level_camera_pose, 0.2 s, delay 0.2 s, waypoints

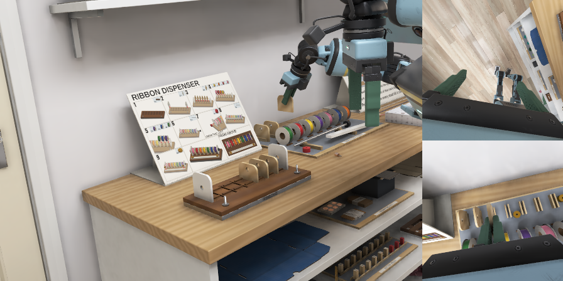R 245 386 1791, -34 87 36, 73 0 68, 5. L 239 203 816, 0 100 0, 6 0 100, 110. Base. Camera 523, -2 28 96, 100 8 0
R561597698466587536573500568005 L560551454500600500506500600110 B500500500

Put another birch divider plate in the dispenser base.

R551597675466587536573500569000
